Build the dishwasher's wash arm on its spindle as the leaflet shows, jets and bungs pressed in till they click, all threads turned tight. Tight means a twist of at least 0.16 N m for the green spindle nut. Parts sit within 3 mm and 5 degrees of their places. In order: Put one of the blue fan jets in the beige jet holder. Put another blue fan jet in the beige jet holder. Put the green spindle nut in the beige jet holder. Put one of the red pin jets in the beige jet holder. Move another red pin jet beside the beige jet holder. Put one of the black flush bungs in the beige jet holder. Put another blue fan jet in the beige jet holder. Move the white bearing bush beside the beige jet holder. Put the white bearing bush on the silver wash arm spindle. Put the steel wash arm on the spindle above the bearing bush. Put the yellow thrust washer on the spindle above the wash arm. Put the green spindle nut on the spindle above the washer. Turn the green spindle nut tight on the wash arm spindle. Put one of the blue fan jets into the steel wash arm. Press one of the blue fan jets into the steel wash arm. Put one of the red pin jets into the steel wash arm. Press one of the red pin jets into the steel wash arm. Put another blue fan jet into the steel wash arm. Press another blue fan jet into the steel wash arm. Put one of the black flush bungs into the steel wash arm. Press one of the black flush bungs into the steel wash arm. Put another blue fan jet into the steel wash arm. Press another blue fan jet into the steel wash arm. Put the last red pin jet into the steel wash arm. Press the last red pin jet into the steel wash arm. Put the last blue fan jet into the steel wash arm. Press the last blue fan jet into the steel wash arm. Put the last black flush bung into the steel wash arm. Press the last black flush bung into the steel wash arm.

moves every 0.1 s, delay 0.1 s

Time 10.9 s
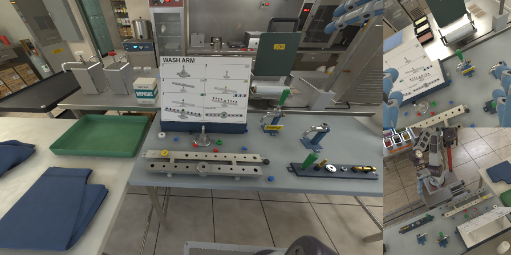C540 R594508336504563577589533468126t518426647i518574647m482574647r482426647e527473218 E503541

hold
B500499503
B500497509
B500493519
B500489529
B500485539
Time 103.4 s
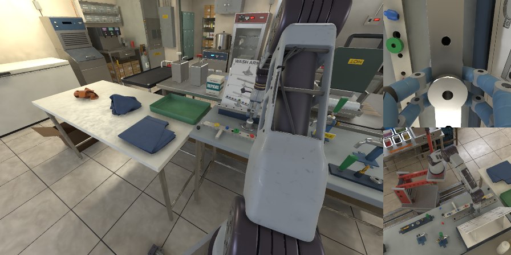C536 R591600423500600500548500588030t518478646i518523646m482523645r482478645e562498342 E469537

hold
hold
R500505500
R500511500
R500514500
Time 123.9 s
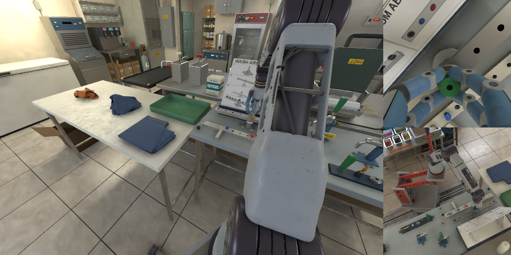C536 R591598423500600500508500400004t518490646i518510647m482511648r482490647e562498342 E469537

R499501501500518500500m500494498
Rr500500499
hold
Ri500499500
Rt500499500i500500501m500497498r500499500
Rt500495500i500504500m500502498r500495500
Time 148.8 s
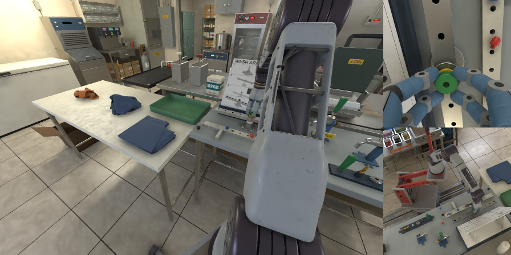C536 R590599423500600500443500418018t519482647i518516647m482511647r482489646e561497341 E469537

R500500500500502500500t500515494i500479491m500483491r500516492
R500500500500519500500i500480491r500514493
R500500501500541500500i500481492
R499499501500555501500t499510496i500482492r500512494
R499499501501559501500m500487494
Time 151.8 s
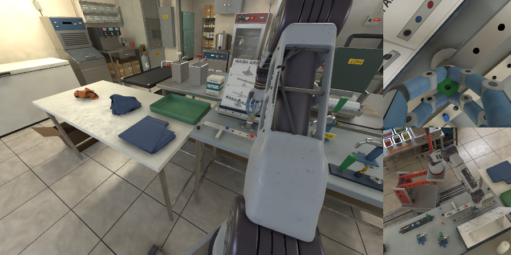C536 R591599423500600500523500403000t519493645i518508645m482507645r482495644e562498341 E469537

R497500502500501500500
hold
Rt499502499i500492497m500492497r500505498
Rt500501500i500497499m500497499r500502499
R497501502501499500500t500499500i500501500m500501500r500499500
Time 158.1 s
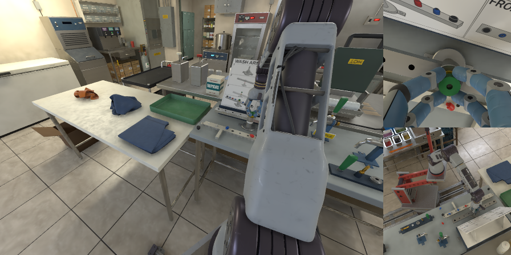C536 R591599422500600500598500480008t518492646i518515647m482513646r482492646e562497341 E469537

R499500500500517500500t500510495i500483493m500486494r500514494
R499500500500538500500i500483493m500487495
R499500500500552501500i500485494r500508497
R500500500501555501500t500508496i500487495m500489496r500505498
R499499499500539501500t500505498i500490496m500490496r500506497
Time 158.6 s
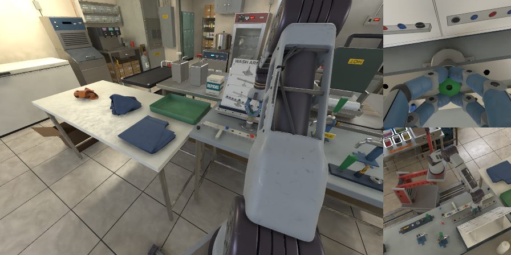C536 R591599423500600500568500427000t519495644i518506644m482509645r482500643e562498341 E469537

R498499498500518500500t500503499i500495498m500492498r500502499
Ri500501500m500494498r500500501
R498498499t499502499i500504501m500497499r500497501
Rt499502499i500506501m500498499r500495502
Rt499501500i500505501m500499499
Rt500501500i500502501m500499500r500498501
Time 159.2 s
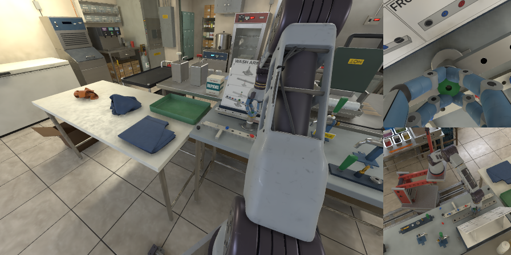C536 R591599423500600500556500417000t519494645i518505644m482511645r482501643e562498341 E469537

R498499498500500500500t501500500i500499500m500499500r500500501
R498498498499484500500t500499500i500501500m500499500r500499500
R497498498499463500500m500501500
R497498498499449500500t500498500i500501499r500499499
R498499498500446499500t500501500i500496499m500499500r500503499
R499499498500462499500i500492497m500499500
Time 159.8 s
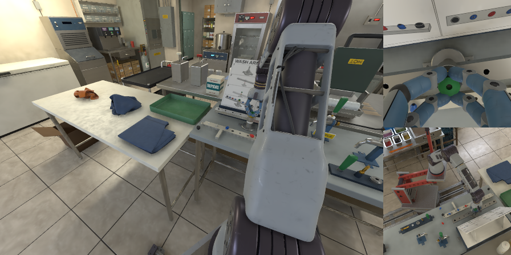C536 R591599423500600499590500457004t520493645i518512646m482510645r482496645e561497341 E469537

R500499499500483500500t499498501i500499500m500502502r500497502
R499500500t499499500i500496498m500501500r500498501
R499500500500501500500t499503499i500491497m500495498r500503499
R499501500500517500500t499505498i500489496m500493497r500505497
R499500500500538501500
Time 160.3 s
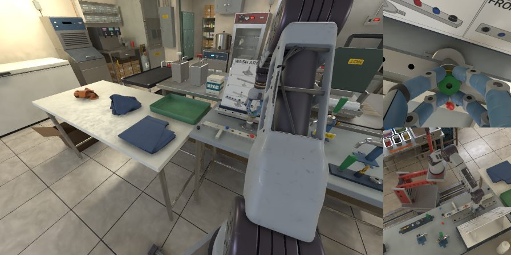C536 R591599422500600500598500478007t519492646i518515647m482511646r482496645e561497341 E469537

R499500500500552501500t500504498i500491497m500494498r500503498
R499500499500555501500i500494498m500495498r500501500
R499500498500539500500t500504499i500495498r500499500
R498500498500518500500t500501500m500496499
Ri500502500m500497499r500499501
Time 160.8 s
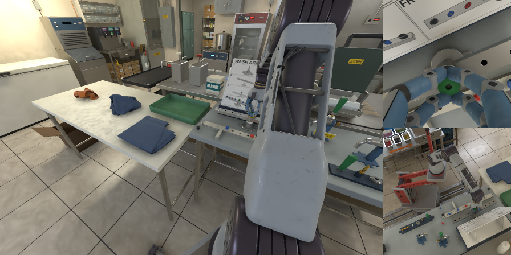C536 R591599423500600500557500418000t519493646i518506645m482510645r482499643e562497341 E469537

Ri500504501m500499500r500497502
Rt500501500
Ri500501501m500499500r500499501
R498499498499500501500t500499500i500500499m500499500r500499500
R498500498499484500500i500501500m500500499
R497500498499463500500t500499500m500501500r500498500
R497500498500449500500t500498500i500501500m500502500r500498500
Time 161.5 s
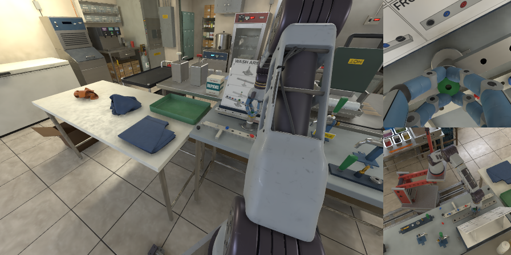C536 R591599423500600500569500427000t519492646i518508645m482510645r482498644e562498341 E469537

R498500498500447500500t500501500i500496499m500500501r500502499
R499500498500462499500i500493497
Rt499499500i500497499r500496502
R498501500499496500500t499501499i500495498r500497501
R498501500499501501500t499504498i500489496m500494497r500502499
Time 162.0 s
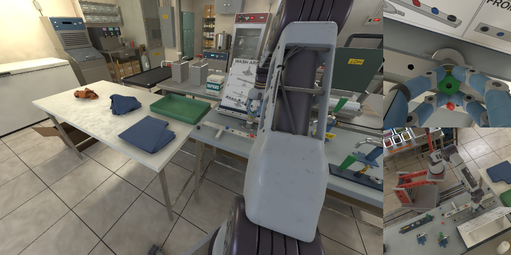C536 R591598422501600500598499480008t519491646i518515648m482511646r482495645e561497341 E469537

R499501500500517501500t500506498i500487495m500493497r500507497
R499501500501539501500t500506498i500484494m500490496r500510496
R499501500500552500500r500508497
R499500499500554501500i500489496m500492497r500505498
R498500498500539501500t499504498i500492497m500494498r500501499
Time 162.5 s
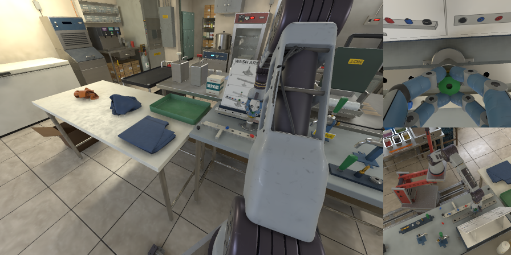C536 R591599423500600500575500433000t519494646i518508646m482510646r482498644e562497341 E469537

Rt499501499i500497498m500495498r500499500
R497499498499505500500i500501500m500498499r500497501
Rt500502500i500504502m500499500r500496503
Rt500502500i500505502r500495503
R497499498i500504501m500499500
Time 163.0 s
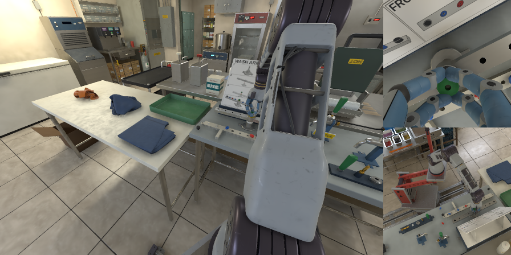C536 R591599423500600500556500417000t519492646i518505645m482510646r482500644e562498341 E469537

Rt500500499i500501500r500498501
R497500498500500500500i500500499m500500499r500500499
R497500498500484500500t500499499r500499499
R497499498500463500500t500499500i500501500m500501500r500498500
R497499498499449500500t500498500i500501499m500502500r500498500
R497500499499446500500t500498501i500501501m500502501r500493503
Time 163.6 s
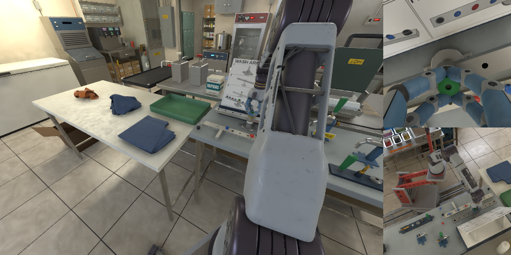C536 R591599423500600500580500441003t519491645i518510646m482510645r482496644e561497341 E469537

R498500499500462500500r500497502
R499500500500483500500t499504499i500489496m500495499r500504499
R499501500t499509496i500480492m500488495r500513494
R498501500500501500500t500512495i500475489m500483492r500517491
R498500500500518500500t500508496i500479491m500486494r500512494
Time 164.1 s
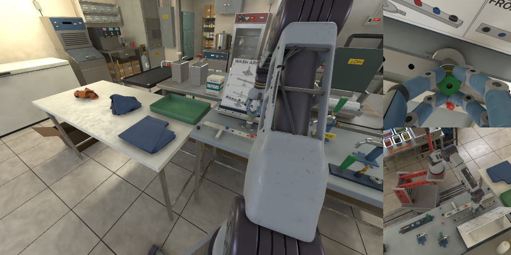C536 R591599422500600500598500480006t518492645i518514647m482509645r482497644e561497341 E469537

R498500500500539501500t500507497i500481492m500488495r500510495
R498500500500552501500t500505498i500485494m500490496r500507497
R498500499500554501500t500505498i500488495m500491496r500505498
R497500499500539501500i500490496m500491497r500502499
Rt499503499i500494497m500492497r500499500
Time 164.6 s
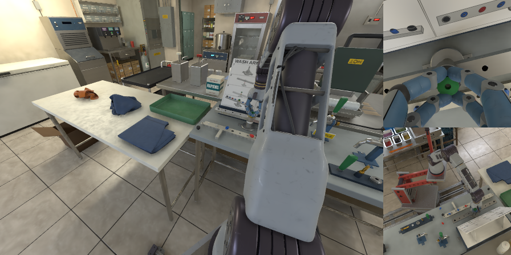C536 R591599422500600500562500422000t519493645i518506645m482511646r482501643e562497341 E469537

R497499500500505500500t499502500i500497499m500493498r500496501
Rt499501500i500499500m500494498r500497502
Ri500501500m500495499r500495503
Rt499501500m500495499
Rt499499500i500503500m500497499r500492503
R497499499500500501500t500493501i500509501m500502499r500485504
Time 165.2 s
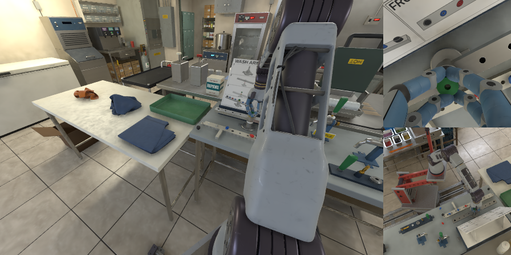C536 R591599422500600500556500417000t519492646i518506645m482514648r482502643e562497341 E469537

R496499500500484500500t500489501i500514501m500506499r500479504
R496499500500463500500t500489500i500515501m500506499r500478504
R497499499499449500500t500493500i500514501r500480502
R499499498499447500500t500502500i500503501m500499500r500500501
R500500500500462500500t500505500i500502500m500495500r500504500
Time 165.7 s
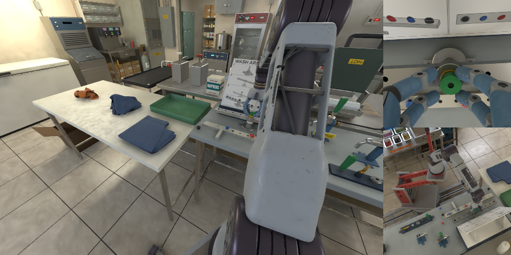C536 R590599422500600500594500466025t519480647i518521646m482519646r482479647e561497341 E469537

R500500501500483500500m500495500r500505500
Rt500505500i500501500m500495500r500505500
R500500500t500505500m500495500r500506500
Rt500505500m500501500
Rt500501499i500497499m500497498r500503498
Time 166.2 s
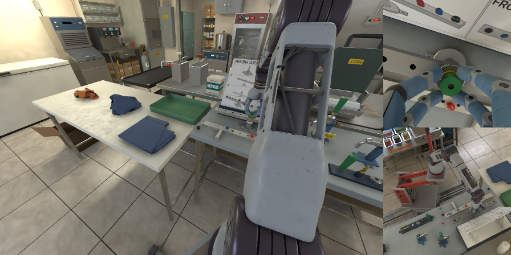C536 R590599423499600500598500481016t519489647i518521647m482514647r482488647e561497341 E469537

Rt500504497i500491497m500492496r500507496
Rt500508495i500484494m500484493r500512493
Rt500511495i500482493m500481492r500515492
Rt500508497
Rt500507497i500486495m500484493r500509496
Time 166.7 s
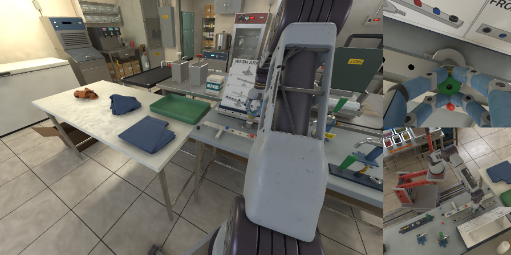C536 R591599422500600500598500481001t519495643i518512644m482509644r482497642e562497341 E469537

R498499500500502500500m500483492r500510496
R498499500500518500500t499507497
R498499500500538500500
R498499500501552501500i500490496
R498499499501555501500r500508497
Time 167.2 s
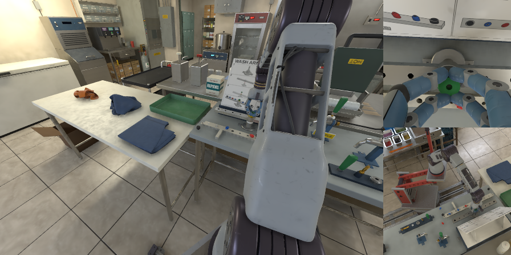C536 R591599423500600500581500441000t519494644i518508643m482511645r482500642e562497341 E469537

R497499499500540501500t500509496i500490495m500480491r500508496
Rr500507497
hold
R498499500497517503500
hold
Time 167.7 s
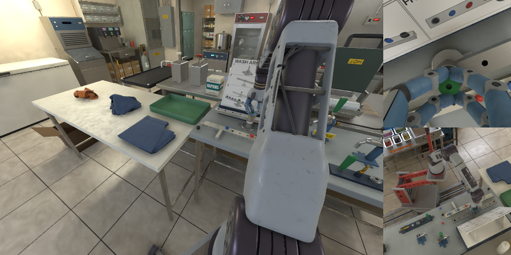C536 R591599423501600501560501420000t519496644i518509644m482512646r482503641e561497341 E469537

Rt499507497i500490496m500480492r500504498
Ri500491496m500481492
R497499500499503501500t499503499i500495498m500485494r500499500
R497499500499501501500t499494501i500504501m500497498r500489504
R497499500499485501500t499486502i500511502m500506499r500479505
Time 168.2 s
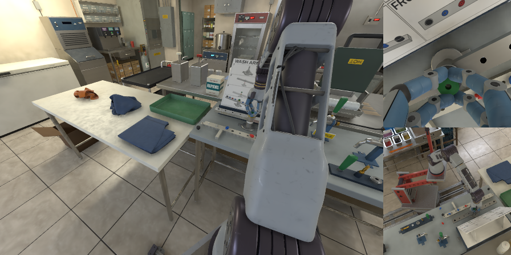C536 R591599423500600500557500418000t519494644i518508644m482512647r482502641e562497341 E469537

R498499500499465500500t499485502i500512503m500508500r500477506
R498500500499451500500t499486502i500513503r500475506
R499500499499449500500t500499501i500505502m500500501r500494503
R500500500499464500500t500504500i500501500m500496500r500504500
R500500500500484500500m500495500r500506500
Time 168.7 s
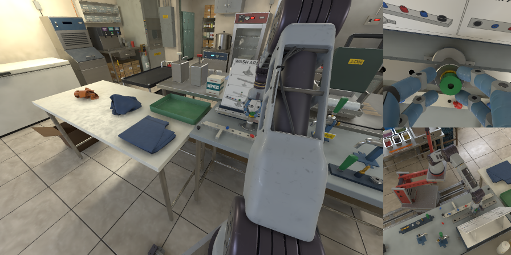C536 R590599423500600499597500475023t518482647i518521647m482517647r482481647e561498342 E469537

Rt500506500m500495500r500507499
Rt500505500m500495500r500506500
Rt500505500m500495500
Rt500501499i500498499m500497499r500502499
Rt500505498i500490498m500491497r500508497
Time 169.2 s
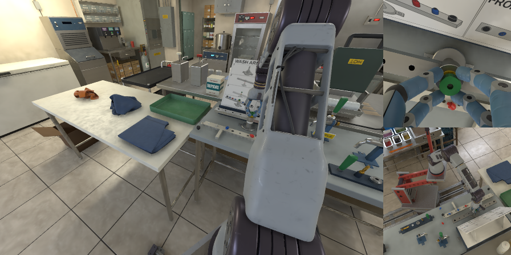C536 R590599422500600499598500478015t518489646i518519646m482512647r482489647e562498342 E469537

Rt500510496i500483495m500485493r500515493
Rt500513494i500479492m500480490r500519491
R499500500500501500500
R499499500500517500500t500509496m500481491
R499499500500539500500
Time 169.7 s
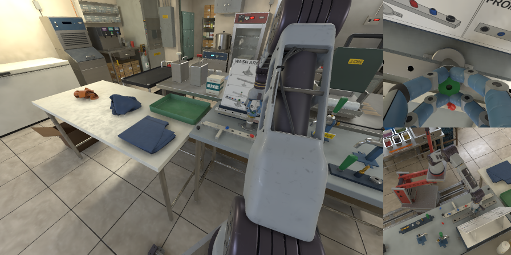C536 R591599423500600499595500470000t519495643i518510644m482508645r482497644e562498342 E469537

R499499500500552501500i500487494
R498499499500554501500i500491496m500481491r500510495
R498499499500540501500t499508497m500482492r500507497
R497498499500530501500t499506498i500496498m500483493r500504498
R497499498500527502500t499505498i500497498m500485493r500501499
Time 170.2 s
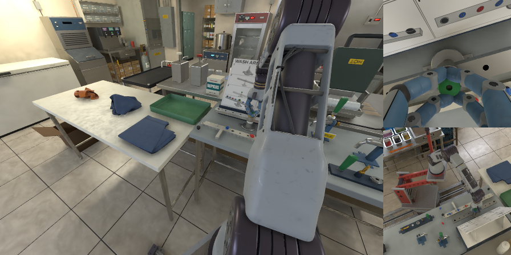C536 R591599423502600500570499429000t519495645i518506644m482512647r482503642e561497341 E469537

Rt499503499i500498499m500487495r500498501
Rt499501500i500499500m500488496r500494503
R499499500497521504500t499501500i500499500m500491497r500494503
R500499500497536505500m500492497r500494503
R500499500497552506500t500501499i500502500m500493497r500492503
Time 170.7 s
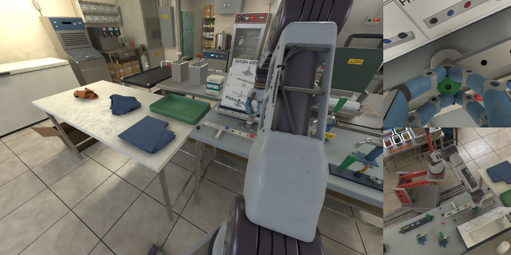C536 R591599422499600500553500415001t519491646i518508645m482512648r482502642e562497341 E469537

R499499500498560505500i500503501m500494498r500491504
R498498500499560503500t500502499i500507502m500492497r500491504
R497498499499543502500m500490497
R497497500499522502500t500503500m500490497r500483508
Rt500502499i500511505m500492497r500478510
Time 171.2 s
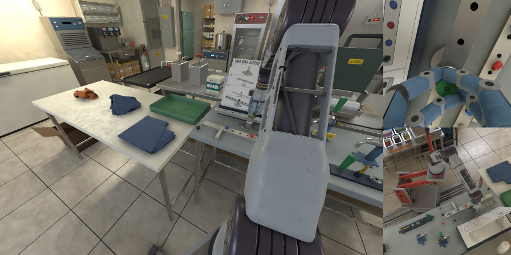C536 R591599422495600501480500402000t519490647i518504643m482517649r482507639e563498341 E469537

R497499501t500501500i500509505r500476510
Rt499500500i500506504r500475510
R498502501500501498500t499496499i500510503m500500498r500469509
R498502502500499496500t499493499i500514502m500504499r500462509
R498503503500484495500t498490498i500515500m500507499r500456507
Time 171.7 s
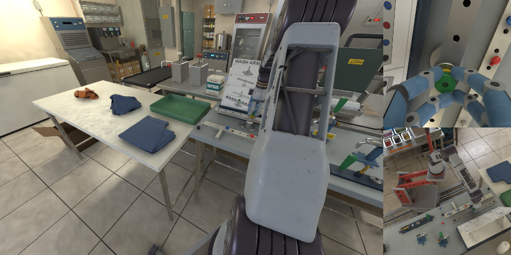C536 R591598422497600501479500402015t519486647i518517648m482514647r482488646e562497341 E469537

R498504503499463497500t498490499i500506499m500506500r500475502
R499502501499450498500t499494499i500500498r500504498
R500501501500446499500t500500501i500496499r500515498
R500500500500446500500t501503501r500515498
R500500500500446500500r500509499
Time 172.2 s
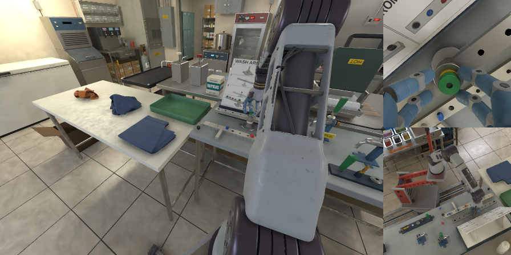C536 R590599423500600500557500418027t518478646i518521647m482520647r482476647e561498342 E469537

R500500500500446499500
R500500500500447499500t500501500i500498500m500499500r500501500
R500500500499463500500t500504500i500495500m500495500r500504500
R501500500500484500500t500505500i500494500r500505500
R500500500500497500500t500505500i500494500m500495500r500505500
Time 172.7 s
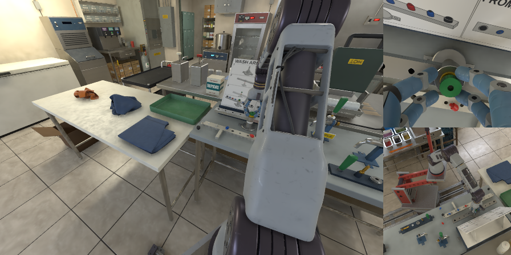C536 R591599423500600500597500475018t518483647i518517647m482517647r482482647e561498342 E469537

R500500500t500505500i500494500m500495500r500505500
R500500500500500500500t500505500i500494500m500494500r500505500
R500500500t500505500r500505500
Rt500502499i500496498m500496498r500503499
R499500500500501500500t500506498i500489496m500489496r500509497
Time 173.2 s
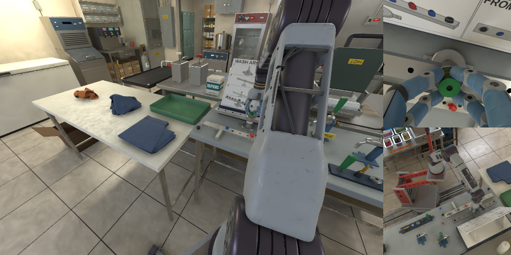C536 R591599423500600500597500475006t518490647i518511647m482513647r482488647e561498342 E469537

R499500500500518500500t500501500i500498499m500497499r500502500
R499500500500539501500m500496500
R499500501500552501500t500499501i500497499m500496499r500501500
R499500500500554501500t500499500i500501500m500496499r500499500
R498500499500538500500m500494498
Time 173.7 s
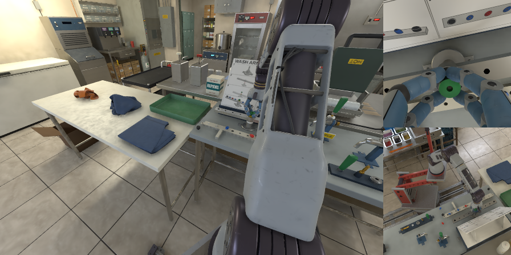C536 R591599423500600500564500423000t518491647i518505645m482516648r482491646e562498342 E469537

R498500498500518500500i500506502m500492497
Ri500508503m500491497r500499501
Rt500501500i500509503m500489497
R497499497500502500500i500511503m500489496
R497499496500514500500i500512503m500488496
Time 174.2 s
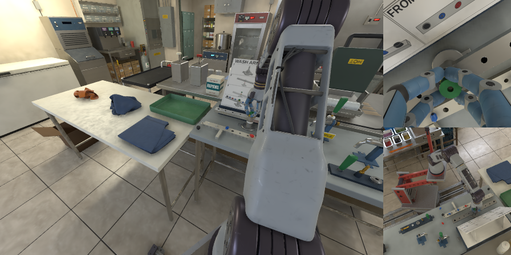C536 R591599423500600500551500414000t518490646i518506646m482513648r482489647e562498342 E469537

R497498495500530501500i500510503m500488496r500501500
R497499496500540501500i500508502m500491496
R497499496500542501500
R496499497500530501500i500511503r500501499
R497500499500514500500i500504501
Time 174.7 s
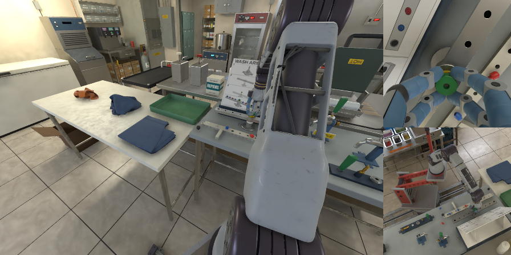C536 R591599422500600501497501400013t519487648i518516648m482504644r482490647e562497341 E469537

R498501499499504500500t499505498i500496499m500503501
Rt499506498i500494499m500505503
Rt499507498i500494499m500506503
Rt499505498i500497499m500506502r500499500
Rt499502497i500501498m500507500r500495500
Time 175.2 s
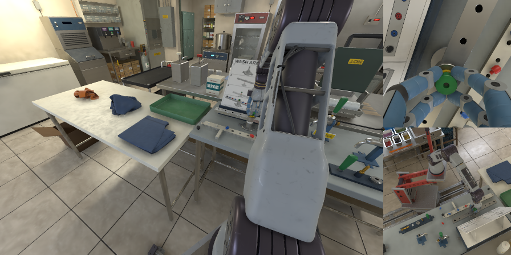C536 R591599422500600500493500400010t519487648i518513648m482509647r482490646e561497341 E469537

Rt498497497i500506498m500510500r500491500
Rt498494497i500510498m500510500r500490500
Rt499494498
Rt500495499i500505501
R500500500500499500500i500501501m500502500
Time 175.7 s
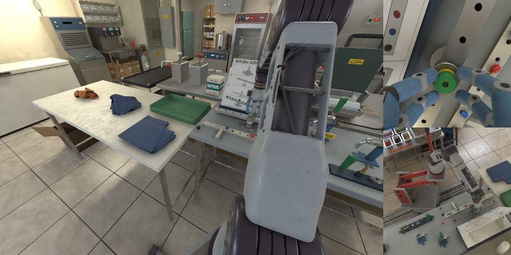C536 R590599422500600500493500400027t518479645i518522646m482520647r482480647e561497341 E469537

R500500500500481500500t501499501i500499501
R500501500500457500500t501501502
R500501500500442500500
R500501500500439499500
R500500500500439499500
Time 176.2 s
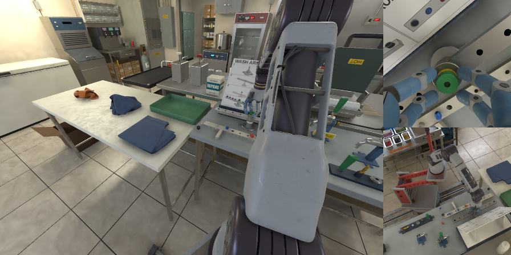C536 R590599422500600500560500420026t519479647i518521647m482521647r482479647e561497341 E469537

R500500500499438499500
R500500500499438499500
R500500500499440500500
R500500500500458500500
R500500500500481500500
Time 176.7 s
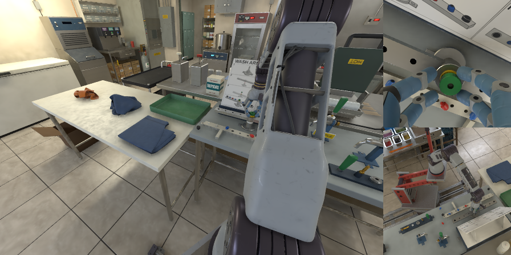C536 R590599422500600500600500508026t519479647i518521647m482521647r482479647e561497341 E469537

hold
hold
R502501500
R504502500t500502500i500498500m500498500r500502500
R504502500t500505500i500495500m500495500r500505500
Rt500505500
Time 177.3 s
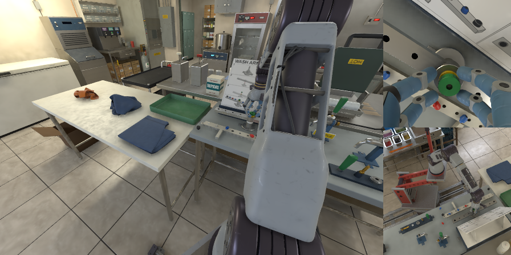C536 R591599422500600500599500511024t519480647i518520647m482520647r482480647e562497341 E469537

Rt500505500i500495500m500495500r500505500
Rt500505500i500495500m500495500r500505500
Rt500505500i500495500m500495500r500505500
Rt500505500i500495500m500495500r500505500
Rt500503499i500497499m500497499r500503499
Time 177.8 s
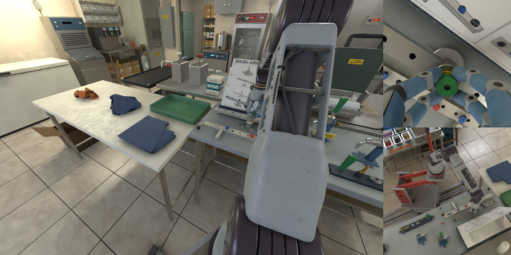C536 R591600422500600500599500511010t519487647i518513647m482513647r482487647e562497341 E469537

Rt500506497i500492496m500492496r500508496
Rt500506496i500491495
R500500500500503500500t500508497i500490496m500493497r500507497
R500500500501520500500t500510497i500488496m500493498r500508498
R500500500501538501500t499511496i500486495m500492498r500510497
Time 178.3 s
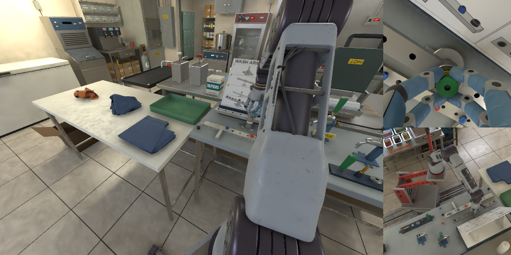C536 R591600422500600500600500507006t519489646i518511645m482507644r482493644e562497341 E469537

R500499500500547501500t499510495i500486494m500489495r500511495
R500500499500546501500t499509496i500486494m500487494r500511495
R500499499500530500500t500509496i500490495m500489495r500507496
Rt500509496i500495497m500489495r500502499
R499499499500503500500t500508497i500498499m500491496r500500501
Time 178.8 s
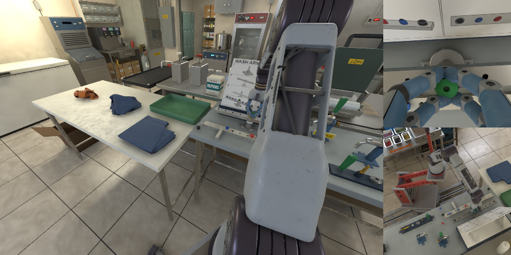C536 R592600422500600500584500446000t519491646i518502644m482508645r482500642e562498341 E469537

Rt499507497i500499499m500493497r500499500
Rt499506498i500500499m500494498r500497501
Rt499505498i500501500m500495498r500496501
Rt499500499i500506501m500500499r500491502
Rt500492500i500515502m500509501r500482504
Rt500487500i500520502m500514501r500477504
Rt500486501i500523504m500515502r500475505
